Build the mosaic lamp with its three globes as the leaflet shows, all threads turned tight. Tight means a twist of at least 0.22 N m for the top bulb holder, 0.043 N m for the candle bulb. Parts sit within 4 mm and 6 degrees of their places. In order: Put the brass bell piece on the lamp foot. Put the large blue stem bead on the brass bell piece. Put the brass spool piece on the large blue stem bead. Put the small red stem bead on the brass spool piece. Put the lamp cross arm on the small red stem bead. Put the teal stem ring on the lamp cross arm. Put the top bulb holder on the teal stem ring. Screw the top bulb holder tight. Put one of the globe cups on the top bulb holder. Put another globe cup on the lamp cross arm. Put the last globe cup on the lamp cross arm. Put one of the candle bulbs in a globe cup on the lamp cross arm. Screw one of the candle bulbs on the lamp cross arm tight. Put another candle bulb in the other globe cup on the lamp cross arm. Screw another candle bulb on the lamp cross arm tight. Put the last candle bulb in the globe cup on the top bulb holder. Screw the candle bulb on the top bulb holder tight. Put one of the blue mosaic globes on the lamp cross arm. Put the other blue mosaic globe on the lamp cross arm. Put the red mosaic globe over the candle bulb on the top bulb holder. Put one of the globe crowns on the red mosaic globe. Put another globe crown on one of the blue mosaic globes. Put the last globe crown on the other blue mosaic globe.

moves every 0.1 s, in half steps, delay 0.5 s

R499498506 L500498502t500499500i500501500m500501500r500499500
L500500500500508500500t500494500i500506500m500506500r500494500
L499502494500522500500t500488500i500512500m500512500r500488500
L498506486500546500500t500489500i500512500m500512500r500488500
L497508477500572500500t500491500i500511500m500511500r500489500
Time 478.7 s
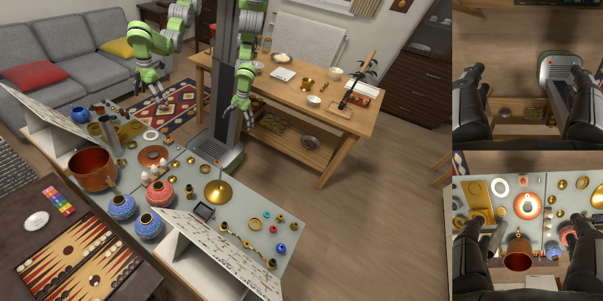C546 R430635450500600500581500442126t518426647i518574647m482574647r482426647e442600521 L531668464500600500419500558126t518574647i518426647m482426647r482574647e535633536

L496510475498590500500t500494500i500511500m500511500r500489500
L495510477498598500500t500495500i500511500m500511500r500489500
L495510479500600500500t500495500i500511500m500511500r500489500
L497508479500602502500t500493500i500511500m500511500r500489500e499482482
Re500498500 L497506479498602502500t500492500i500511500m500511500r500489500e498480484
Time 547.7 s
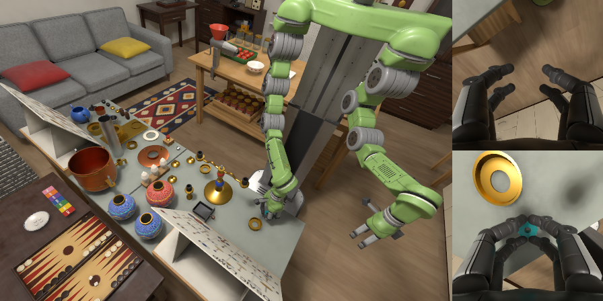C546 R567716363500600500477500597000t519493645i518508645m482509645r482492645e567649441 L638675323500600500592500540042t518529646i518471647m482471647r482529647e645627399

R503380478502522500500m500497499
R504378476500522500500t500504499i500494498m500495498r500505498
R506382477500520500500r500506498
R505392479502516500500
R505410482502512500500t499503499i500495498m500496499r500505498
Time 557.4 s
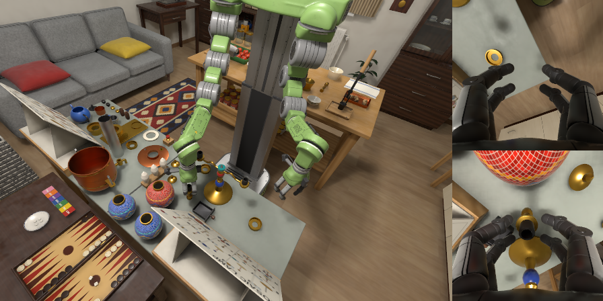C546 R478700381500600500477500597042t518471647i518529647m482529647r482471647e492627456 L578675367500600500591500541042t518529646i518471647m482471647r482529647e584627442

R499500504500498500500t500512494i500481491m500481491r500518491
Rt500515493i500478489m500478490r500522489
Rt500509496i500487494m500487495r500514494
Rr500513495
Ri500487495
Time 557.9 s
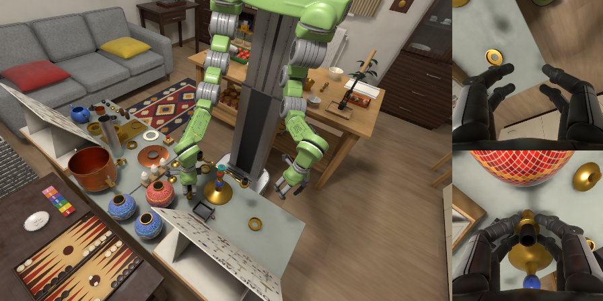C546 R478702380500600500477500597020t518482647i518518647m482519647r482482647e492627456 L578675367500600500591500541042t518529646i518471647m482471647r482529647e584627442

hold
hold
R499496504
hold
hold
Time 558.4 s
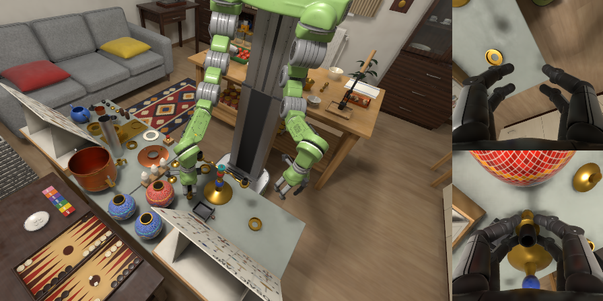C546 R478703381500600500477500597017t519484645i518517645m482516645r482483645e492628456 L578675367500600500591500541042t518529646i518471647m482471647r482529647e584627442

hold
R502482502
R504464503
R510442503500490500500
R515424506500476500500i500486494m500486494r500515494
R527400506500454500500t499511496i500483493m500484493r500517493
R539386510502436500500t499512495i500481492m500482492r500519492
R549378511502420500500t499513495i500480491m500481492r500521491
R556378517502412500500
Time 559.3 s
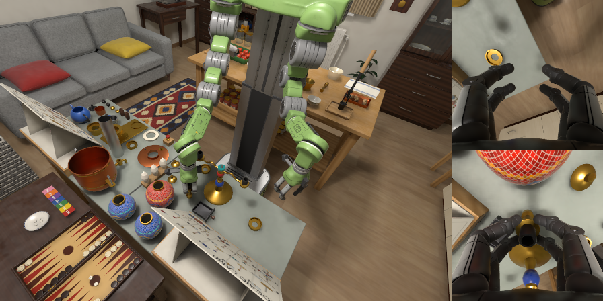C546 R478698381500600500476500597017t519484645i518517645m482516645r482483645e492628457 L578675367500600500591500541042t518529646i518471647m482471647r482529647e584627442

R566382520502410500500
R571392523502414500500
R577412526502426498500
R579436528502440498500
R567464526502460500500
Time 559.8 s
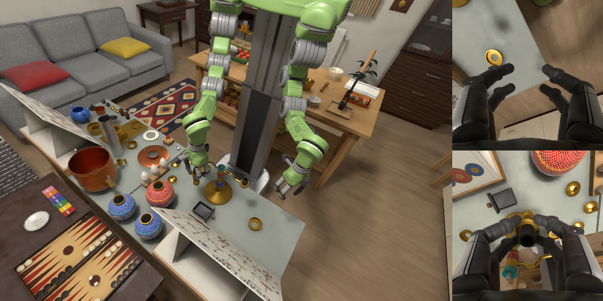C546 R487671382500600499431501572016t519484645i518516645m482516645r482484645e496622459 L578675367500600500591500541042t518529646i518471647m482471647r482529647e584627442

R551484522502476500500
R528494512502488498500
R509496505
Re500482500 Le500502498
hold
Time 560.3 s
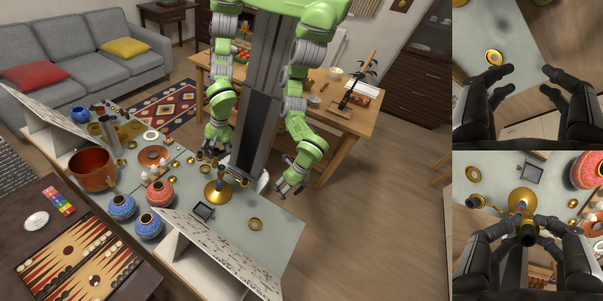C546 R506648388500600499401500516016t519484645i518516645m482516645r482484645e504609463 L578675367500600500591500541042t518529646i518471647m482471647r482529647e584627442

hold
hold
R499504504500486500500
R500510502502474502500
R500514502502474502500
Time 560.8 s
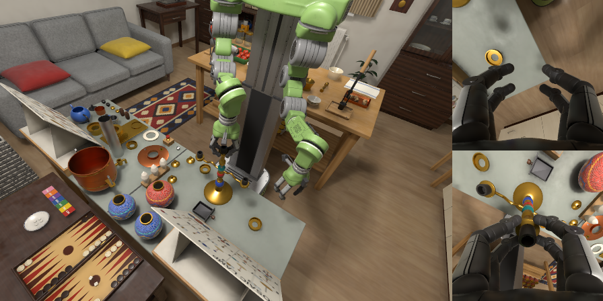C546 R511647390500600500400500508016t519484645i518516645m482516645r482484645e507606464 L578675367500600500591500541042t518529646i518471647m482471647r482529647e584627442

R502514502500480500500
R499516504500488500500
R499514504500500500500
R497508504500530500500
R499502504500560500500
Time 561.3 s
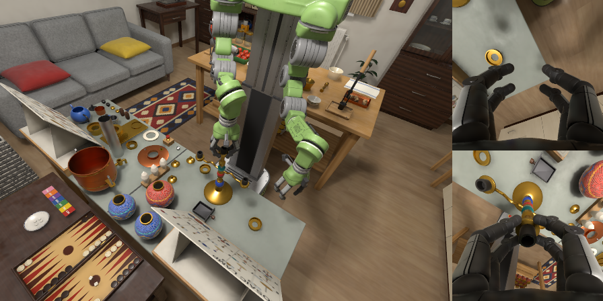C546 R511650390499600501400499495016t519484645i518516645m482516645r482484645e507605464 L578675367500600500591500541042t518529646i518471647m482471647r482529647e584627442

R499500504500590500500
R499500504500608500500
R499500504500618500500
R499500504500618500500
R499500506500618500500
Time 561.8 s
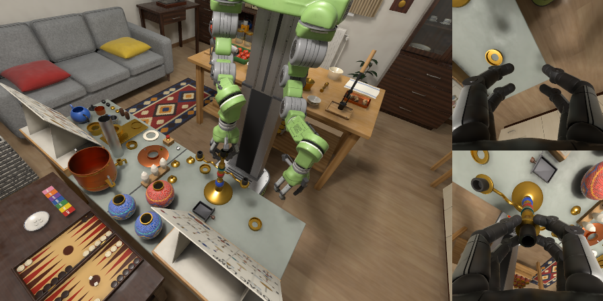C546 R511652390500600501401500511016t519484645i518516645m482516645r482484645e507608464 L578675367500600500591500541042t518529646i518471647m482471647r482529647e584627442

R499500506500620500500
R499500506500620500500
R499500506500620500500
R499500506500618500500i501481492m501481492r501520491
R501500506500618500500
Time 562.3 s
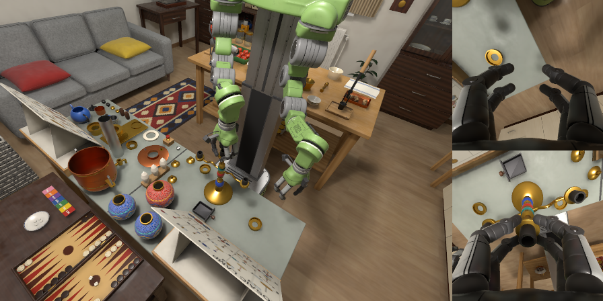C546 R511652390501600501448500585016t519484645i518516645m482516645r482484645e507612463 L578675367500600500591500541042t518529646i518471647m482471647r482529647e584627442

R501500506500618500500
R501500506500620500500
R501500506500618498500
R501500506500618498500
R501500506500618498500
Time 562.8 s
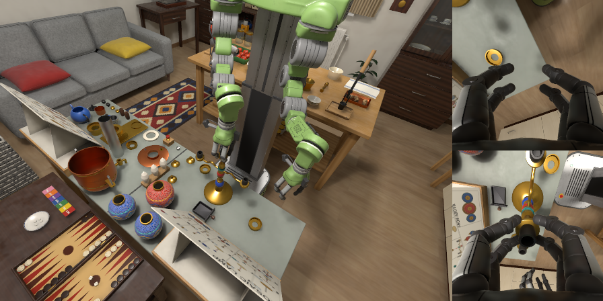C546 R511653390501600499551500586016t519484645i518516645m482516645r482484645e507618462 L578675366500600500591500541042t518529646i518471647m482471647r482529647e584627442

R501500506500620500500
R501500506500620500500
R503500507500618500500
R503500505500618498500i501481492m501480491r501520490
R501500504500620498500i501481492m501480491r501520490
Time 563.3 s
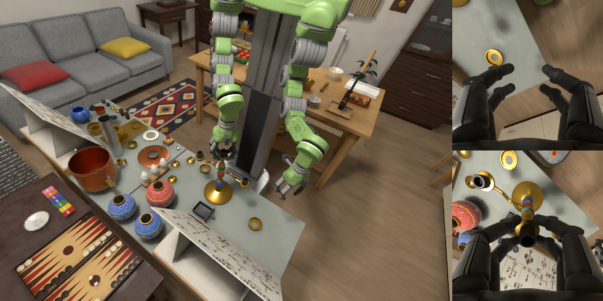C546 R511653390500600499600500497016t518484645i518516645m482516645r482484645e507619463 L578675366500600500591500541042t518529646i518471647m482471647r482529647e584627442

R501500504500620500500t500513494i501481492m501481491r501520491
R501500504500616500500i501481492m501480491r501520491
R501500504500600500500
R501500504500578500500t499510496i501485494m501485494r501515494
R501500504500546500500t500503499i500495498m500495498r500505498
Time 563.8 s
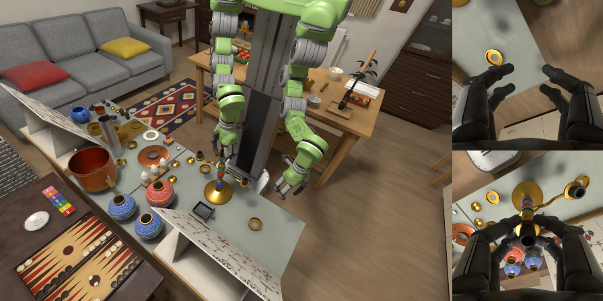C546 R511653390499600499544500410016t518484645i518516645m482516645r482484645e508619462 L578675367500600500591500541042t518529646i518471647m482471647r482529647e584627442

R501500504500520500500t500499500i500501500m500501500r500499500
Rt500499500r500499500
Rt500498500i500501500m500501500r500498500
Rt500498500i500501500m500501500r500498500
R501500504500494500500t500494500i500506500m500505500r500494500
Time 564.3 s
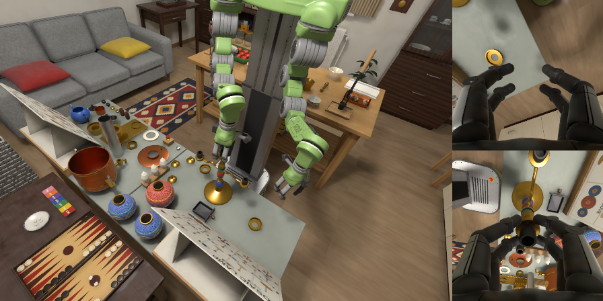C546 R511653390499600500460500408016t519484645i518517645m482517645r482484645e508618462 L578675367500600500591500541042t518529646i518471647m482471647r482529647e584627442

R501500504500468500500t500493501i500508501m500508501r500491501
R499500504498436500500t500494501i500508501m500508501r500493501
R498498502498408500500t500496501i500504501
R497498504500390500500m500501500
R497496504502382500500
R497498504500380500500
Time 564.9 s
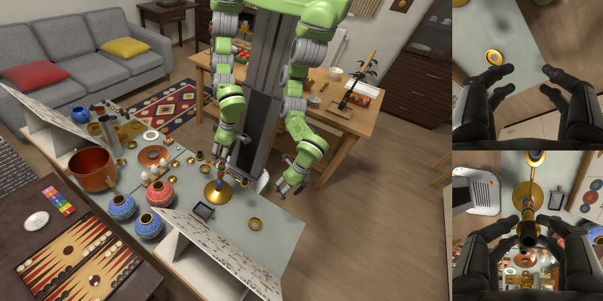C546 R512653390499600501459500409027t519479645i518522646m482522646r482479645e508618462 L578675367500600500591500541042t518529646i518471647m482471647r482529647e584627442

R500498502500380500500
R499498504500378500500
R499498504500378500500
R499498504500380500500
R500498502500380500500
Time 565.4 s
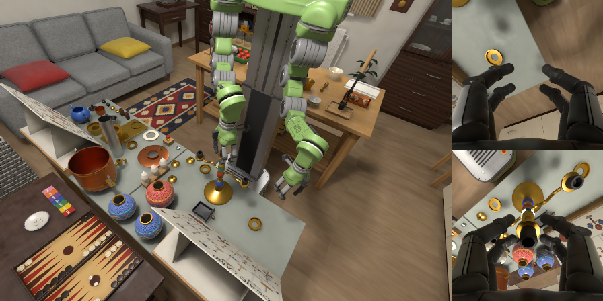C546 R511653390499600500546500411038t519474646i518527647m482528646r482473646e508615464 L578675367500600500591500541042t518529646i518471647m482471647r482529647e584627442

R500498502500380500500
R500498502500380500500
R499498504500380500500
R499498504500380500500
R499498504498380500500e500496498
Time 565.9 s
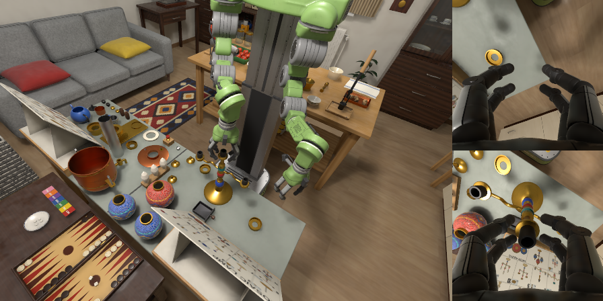C546 R511653390500600499600500500038t519474646i518527647m482527646r482473646e507610465 L578675367500600500591500541042t518529646i518471647m482471647r482529647e584627442

R500498502498380500500e501504496
R499498504500380500500e501502494
R500496502500380500500e501498494
R499500504500380500500e501502496
R499500504500378500500e500500498
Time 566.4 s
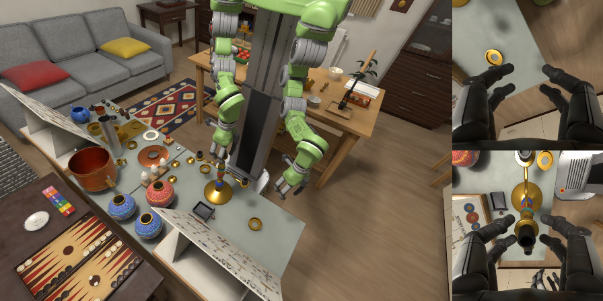C546 R511653390501600500546499589038t519474646i518527647m482527646r482473646e507604466 L578675367500600500591500541042t518529646i518471647m482471647r482529647e584627442

R499498504500378500500e501498496
R500498502498380500500e501500496
R500498502498384500500e500500498
R499498504500398500500
R499498504500420500500t499502500i500497500m500498500r500502500
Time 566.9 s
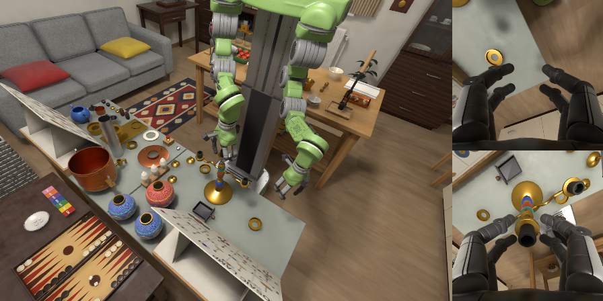C546 R511653390501600501443500582038t519474646i518527647m482527646r482473646e507605465 L578675367500600500591500541042t518529646i518471647m482471647r482529647e584628442

R499498504500456500500t499508500i500491500m500492500r500508500e500496498
R500498502500488500500t500511500i500488500m500489500r500511500
Rt500504500i500496500m500495500r500504500
Rt500503498i500493497m500494498r500506498
Rt500507496i500487494m500489495r500510495
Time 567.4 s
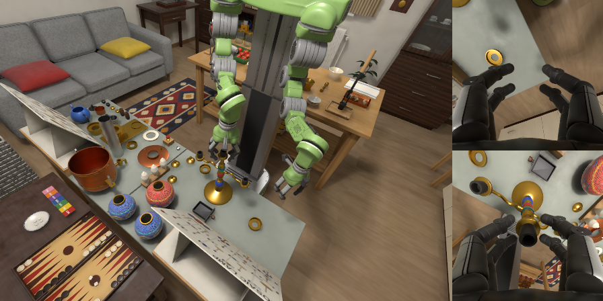C546 R511653390499600501400500497038t519474646i518527647m482527646r482473646e507604466 L578675367500600500591500541042t518529646i518471647m482471647r482529647e584628442

Rt500510496i500483493m500486494r500514494
Ri500485495
Ri500486495m500489496r500511496
R499496504498506500500
R499496504498530500500
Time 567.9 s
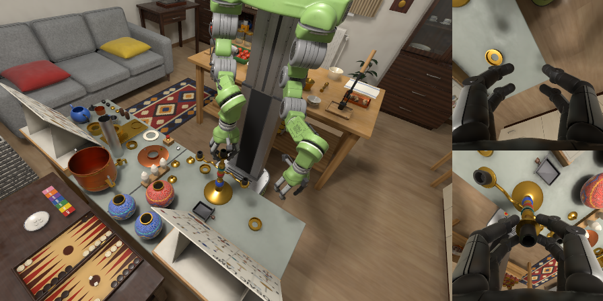C546 R511653390499600501401500485022t518481646i518519646m482519646r482482646e507604465 L578675367500600500591500541042t518529646i518471647m482471647r482529647e584628442

R499496504500560500500
R499496504500590500500
R499496504500608500500t500509497i500485495m500488496r500512496
R499498504500616500500t500511496i500483493m500486495r500515495
R499498504500618500500t500513495i500481492m500484494r500517493
R499498504500620500500t499513494i500480491m500483493r500518492
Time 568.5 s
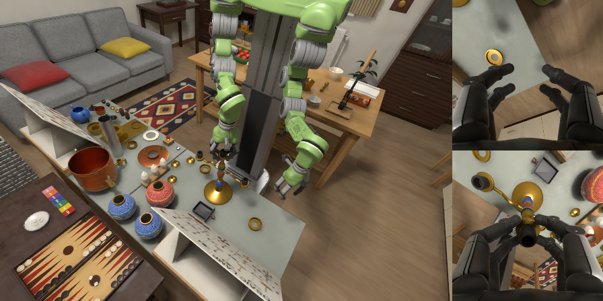C546 R511653390500600500400500499019t519483645i518518646m482517645r482484645e507604466 L578675367500600500591500541042t518529646i518471647m482471647r482529647e584628442

R499498504500620500500e499514496
R499498504500620500500e500502500
R499496506500618500500
R499496506500618500500e500504498
R499498504500620500500e500502500
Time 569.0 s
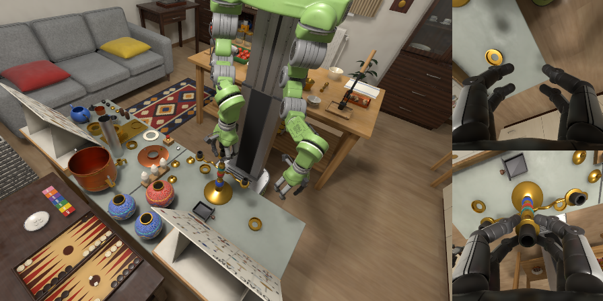C546 R511653390501600501445500583018t519483645i518517645m482516645r482484645e507610464 L578675367500600500591500541042t518529646i518471647m482471647r482529647e584628442

R499496506500620500500e500498500
R499496506500620500500e500500498
R499498506500618500500e500500498
R501496506500618500500e500498498
R501496506500620500500e500500498
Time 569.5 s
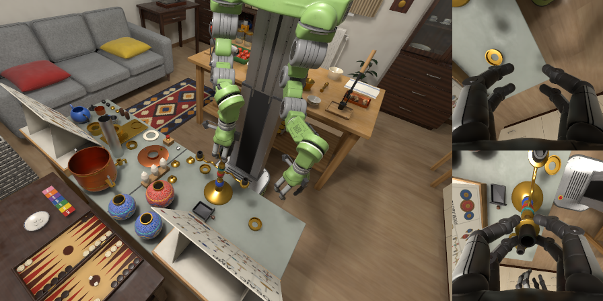C546 R511653390501600500547500588017t519483645i518516645m482516645r482484645e507613464 L578675366500600500591500541042t518529646i518471647m482471647r482529647e584628442

R501498506500620500500e501500496
R501496506500618500500e500498498
R501496506500618500500e500496498
R501498506500620498500e500496498
R501496506500620498500e501498496
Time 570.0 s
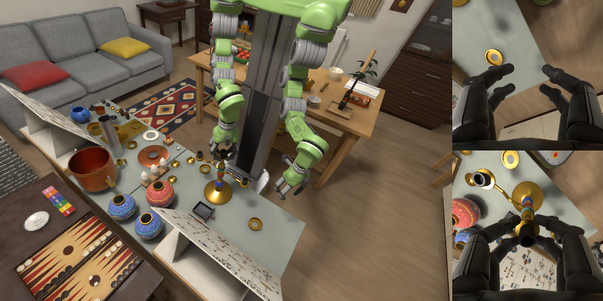C546 R511653390500600499600500501017t519483645i518516645m482516645r482484645e507613465 L578675366500600500591500541042t518529646i518471647m482471647r482529647e584628442

R501496506500618500500e501498496
R503496505500616500500e501496496
R503496505498602500500
R501496504498580500500t500510496i501485494m501487495r501514494
R501496504500548500500t500503499i500495499m500495499r500505499
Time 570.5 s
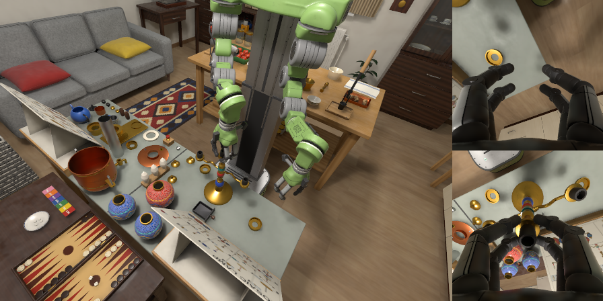C546 R511653390499600499548500412017t518483645i518517645m482516645r482484645e507613465 L578675366500600500591500541042t518529646i518471647m482471647r482529647e584628442

Rt500499500i500501500m500501500r500499500
R501498504500504500500t500499500m500501500r500499500
R501498504t500498500i500501500m500501500r500498500
Rt500498500i500501500m500501500r500498500
R501498504500494498500t500494500i500505500m500505500r500494500
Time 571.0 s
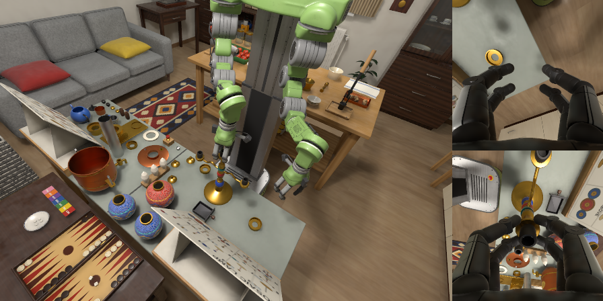C546 R511653390499600500463499407018t519483645i518517645m482516645r482484645e508614464 L578675367500600500591500541042t518529646i518471647m482471647r482529647e584628442

R499498504500470498500t500494501i500507500m500507500r500492501
R500498502500442500500t500495501i500507500m500508500e499484504 Le500502498
R500500502500414502500t500497501i500503500
R499498504500396500500m500502501
R497500506500388500500
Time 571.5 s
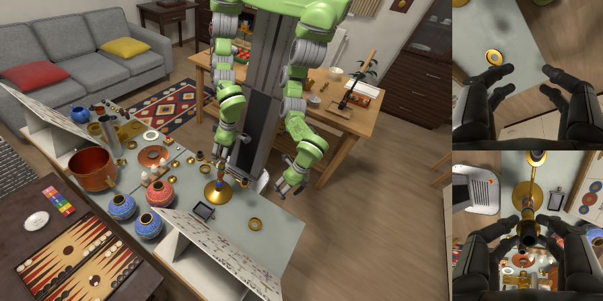C546 R511653390499600500460499408024t519480645i518520646m482520646r482481645e508614463 L578675367500600500591500541042t518529646i518471647m482471647r482529647e584628442

R497498504500388500500t500499500r500499500
R500498502500388500500m500499500
R500498502500386500500
R499498504500386500500
R499498504500388500500
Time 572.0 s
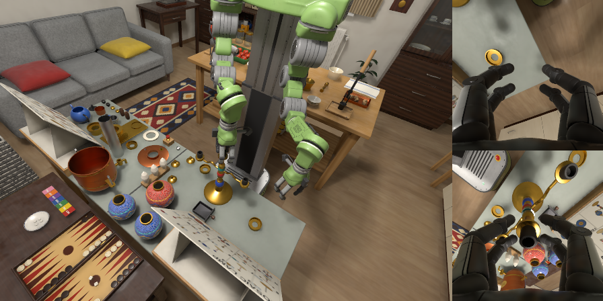C546 R512653390499600500526500403037t519474646i518527646m482528646r482474646e508611465 L578675367500600500591500541042t518529646i518471647m482471647r482529647e584628442

R500498502500388500500
R500498502500388500500e498496498
R499500504500386500500e501506496 Le500494500
R499500504500386500500
R500498502500388500500e499498494
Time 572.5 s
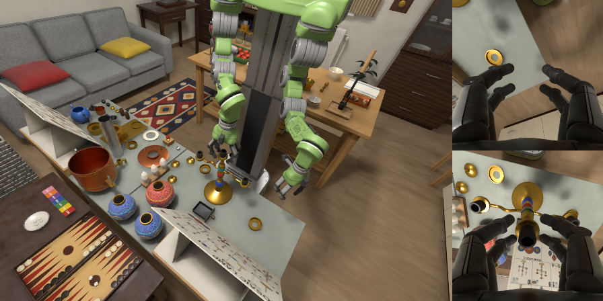C546 R511653390500600499598500482038t519473646i518527646m482527647r482473646e507606467 L578675367500600500591500541042t518529646i518471647m482471647r482529647e584628442

R499498504500388500500
R499498504500386500500e500500498
R500496502498386500500e500498498
R500498502500388500500e500502498
R500498502500388500500e500502498
